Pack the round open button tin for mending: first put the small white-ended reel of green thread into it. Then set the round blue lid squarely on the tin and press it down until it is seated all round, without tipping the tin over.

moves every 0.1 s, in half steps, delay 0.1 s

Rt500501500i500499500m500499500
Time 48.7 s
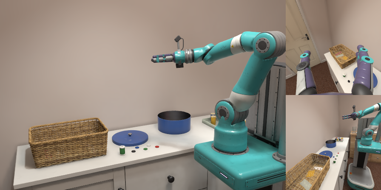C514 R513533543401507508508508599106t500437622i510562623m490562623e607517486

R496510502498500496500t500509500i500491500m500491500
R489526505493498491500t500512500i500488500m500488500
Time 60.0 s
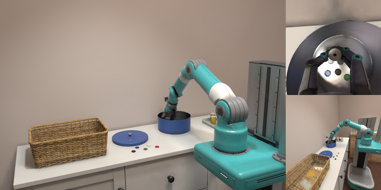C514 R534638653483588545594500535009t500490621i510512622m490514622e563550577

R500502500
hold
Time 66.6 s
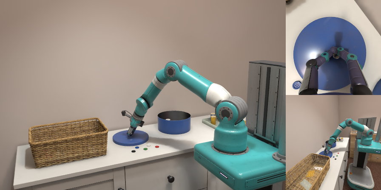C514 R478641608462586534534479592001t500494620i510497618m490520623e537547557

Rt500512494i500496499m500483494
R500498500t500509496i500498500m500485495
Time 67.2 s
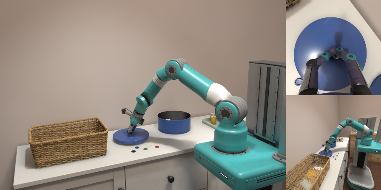C514 R479635609462586534534479592001t500493621i510497619m490520623e539544556

R521420512500502500500t500519489i500491495m500477491
R536414520500506500500t500521487i500490494m500475490
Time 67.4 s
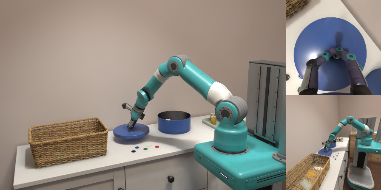C514 R481626610462586534534479592001t500493620i510496618m490520623e542539555

R554424528500508500500t500522486i500489493m500474489
R569438537500512500500
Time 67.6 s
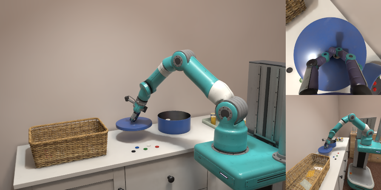C514 R485620612462586535536479591000t500494620i510496618m490520623e544536554

R579458543500514498500m500473488
R586474549500516498500
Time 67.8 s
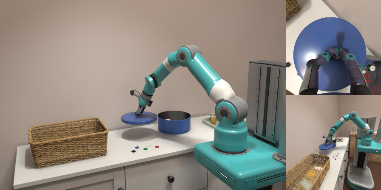C514 R493614616464586537541479589000t500494620i510495618m490520623e550531554

R588488550500518500500
R590496548500518500500
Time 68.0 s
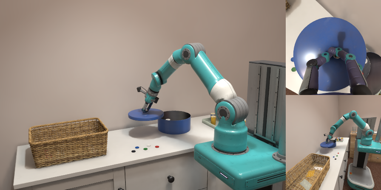C514 R502611622466586539546479586000t500494620i510495618m490520623e555529554

R584500545500518498500
R573502540500516498500
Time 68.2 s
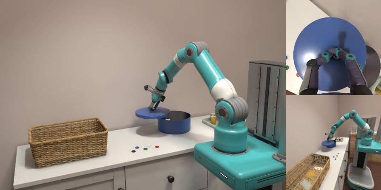C514 R512611627469586541552479583000t500494620i510495618m490520623e559528556

R554502528500512500500
R534500518500508500500
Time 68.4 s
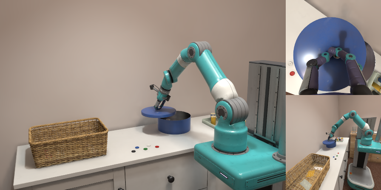C514 R520612631471586542556480580000t500494620i510495618m490520623e562528558

R517502510
R504506504500502498500
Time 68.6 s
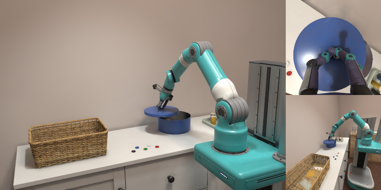C514 R523612633472586543558480579000t500494620i510495618m490520623e564527559

hold
hold
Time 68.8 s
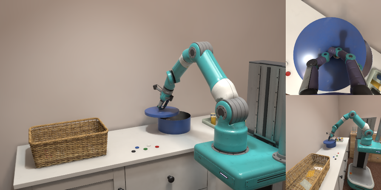C514 R523613633473586543558479579000t500494620i510495618m490520623e563528559

Rt500521488
R500500500
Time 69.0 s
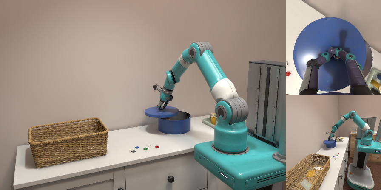C514 R523612633473586543558479579000t500494620i510495618m490520623e563528559

R502500500
R515500506502506500500
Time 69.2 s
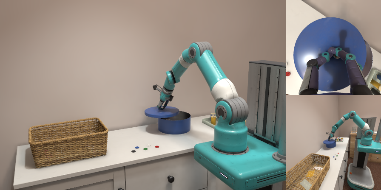C514 R523613633473586543558479579000t500494620i510495618m490520623e563528559

R530502517502512502500
R545504527502518502500t500521487i500489493m500472487
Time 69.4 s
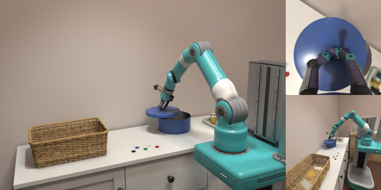C514 R526613635474586545562479576000t500494620i510495618m490520623e564528560

R560506535504524500500
R563510537504526500500
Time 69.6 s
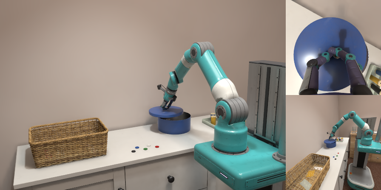C514 R531613637477585547567479572000t500494620i510495618m490520623e565528560

R558516534502522500500
R539524522502514500500
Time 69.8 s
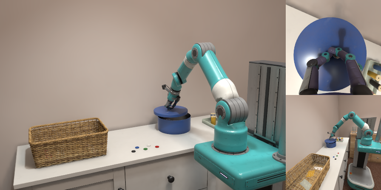C514 R538615642482585550573478565000t500494620i510495618m490520623e567529562

R517530508
R504528502
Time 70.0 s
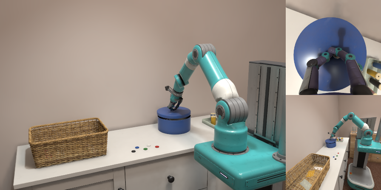C514 R541618644484585551576478561000t500494620i510495618m490520623e568530564

R500522500
R500518500
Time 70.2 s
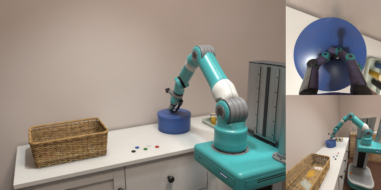C514 R541621644484584551576477561000t500494620i510495618m490520623e568532566

R500516500
R500508500
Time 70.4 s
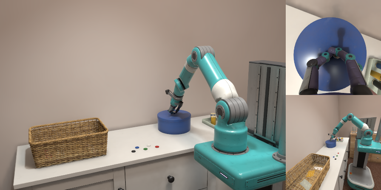C514 R541623644484584551576477561000t500494620i510495618m490520623e568533566

hold
Rt500520488
hold
R500504500
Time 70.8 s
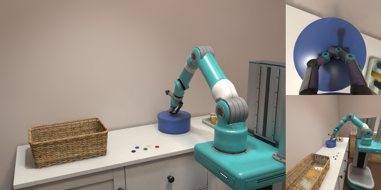C514 R541623644484584551576477561000t500494620i510495618m490520623e568533567

R500506500
R500510500
R500514500
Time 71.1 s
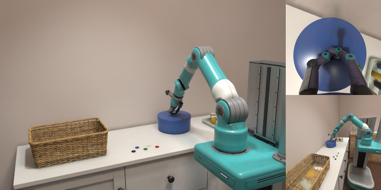C514 R541624644484584551576477561000t500494620i510495618m490520623e568533567

R500516500
R500518500t500519489m500471486
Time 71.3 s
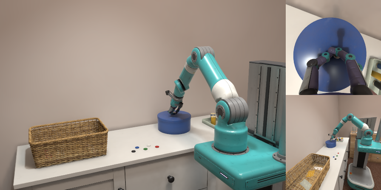C514 R541624644484584552576477561000t500495620i510495618m490521623e567534567

R500520500
Rt500522485m500474490
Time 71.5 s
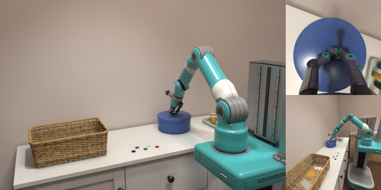C514 R541624644484584552576477561000t500495620i510495618m490521623e567534567

hold
R500516500
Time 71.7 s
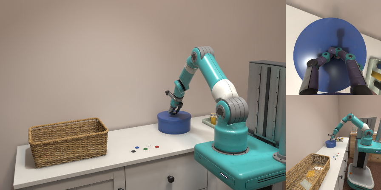C514 R541624644484584552576477561000t500495620i510495618m490521623e567534567

R500512500
R500508500
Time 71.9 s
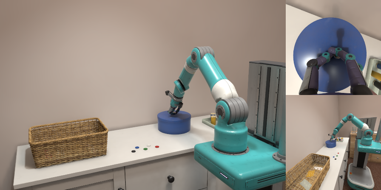C514 R541624644484584552576477561000t500495620i510495618m490521623e567534567

R500504500
hold
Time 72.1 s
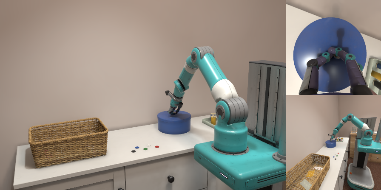C514 R541624644484584552576477561000t500495620i510495618m490521623e567534567

hold
R502502502t500519487i500492495m500476491
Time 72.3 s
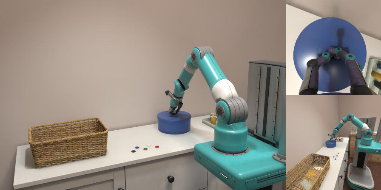C514 R541624644484584551576477561000t500495620i510495618m490521623e567534567

R504500504t500507496i500504501m500484496
R504498504t500492501i500518504m500493499
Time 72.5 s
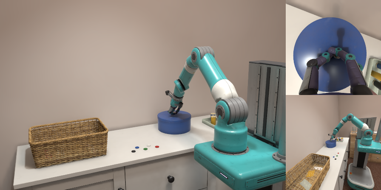C514 R542624644484584551576477561000t500494620i510496619m490521623e568534567

R504498504t500487502i500519504m500497500
R505496506t500486502i500519504m500497500
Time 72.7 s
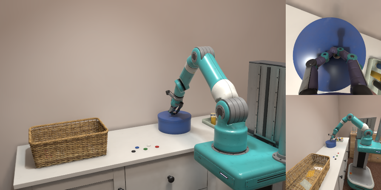C514 R542623644484584551576477561005t500491620i510501619m490521623e568534567

R504496504t500487503i500517504m500496500
R502498502t500489503i500510502
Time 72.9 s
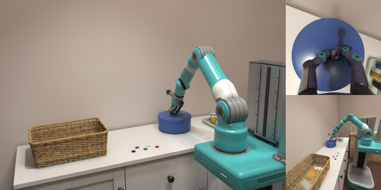C514 R543623645484584551576477561019t500483621i510516623m490519623e568533567

Ri500503501
R500502500t500493502i500499500
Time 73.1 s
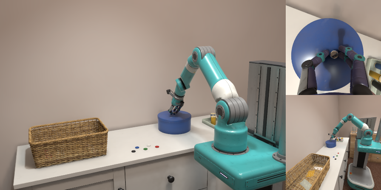C514 R543622645484584551576477561023t500482622i510519624m490518624e569533567

Rm500500499
R500500500t500489501i500503500m500505500
R498482498t500479500i500512500m500513500
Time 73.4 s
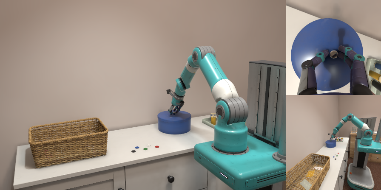C514 R543622645484584551576477561023t500481622i510518624m490517623e569533567

R497458494t500469498i500520500m500521500
R502432482t500482499m500518500
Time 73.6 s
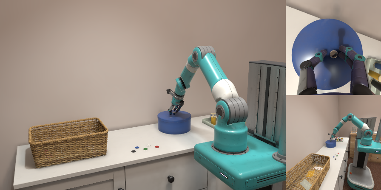C514 R543621645484584551576477561035t500472623i510522624m490521623e569533566

R506414467t500496499i500511499
R509412453t500504500
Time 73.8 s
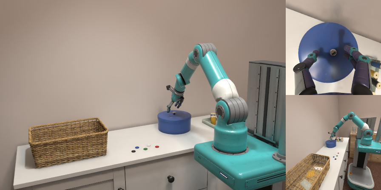C514 R543611642484584551576477561067t500454622i510536624m490536624e571525559

R512418446
R511436454t500503501
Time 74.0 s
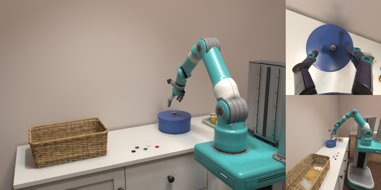C514 R544604638484584551576477561067t500457622i510538623m490538623e572522555

R508458467
R504480483
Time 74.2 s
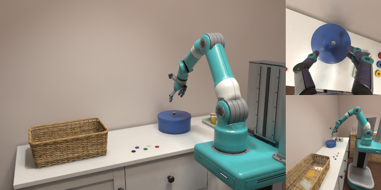C514 R545596633484584552576477561065t500459622i510539623m490539623e574518549

hold
hold
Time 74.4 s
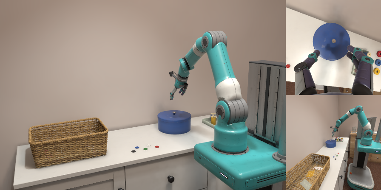C514 R546594631484584551576477561065t500460623i510539623m490539623e575516546

hold
hold
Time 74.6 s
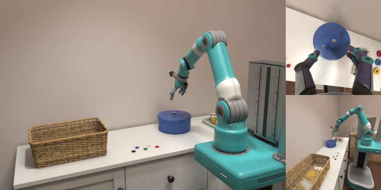C514 R546594631484584551576477561064t500460623i510539623m490539623e575516546

hold
hold
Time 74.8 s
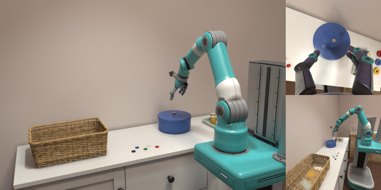C514 R546594631484584551576477561064t500460623i510539623m490539623e575517546

hold
hold
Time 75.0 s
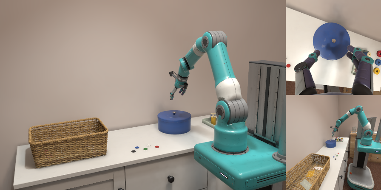C514 R546594631484584551576477561064t500460623i510539623m490539623e575517546

hold
hold
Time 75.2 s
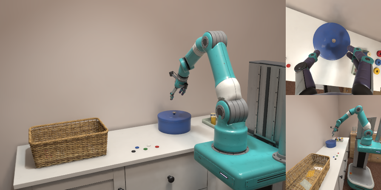C514 R546594631484584551576477561064t500460623i510539623m490539623e575517546

done
